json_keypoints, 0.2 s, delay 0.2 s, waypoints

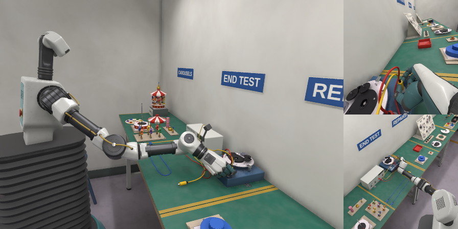R 567 -763 850, 73 -27 -63, -34 -94 0, 0, tips 24 38 106, 18 60 109, 7 45 62, -10 43 56, -22 42 51. Base. Camera -118 -1174 1281, 63 74 -25, 77 -64 3
{"arm": {"points": [478.9, -730.8, 925.3, 570.3, -753.7, 850.3, 563.4, -772.5, 850.3], "thumb": [23.6, 38.4, 105.8], "index": [18.3, 60.3, 108.9], "middle": [6.7, 44.8, 62.5], "ring": [-9.7, 42.8, 55.9], "little": [-21.7, 42.0, 50.8]}, "base": [0.0, 0.0, 0.000]}

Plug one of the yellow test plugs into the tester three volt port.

{"arm": {"points": [479.6, -726.9, 919.1, 570.9, -749.2, 843.9, 563.8, -768.5, 843.8], "thumb": [21.9, 63.5, 84.5], "index": [25.0, 29.9, 84.6], "middle": [6.7, 44.8, 63.3], "ring": [-9.8, 42.9, 55.7], "little": [-21.6, 41.6, 51.2]}, "base": [0.1, 0.1, 0.000]}
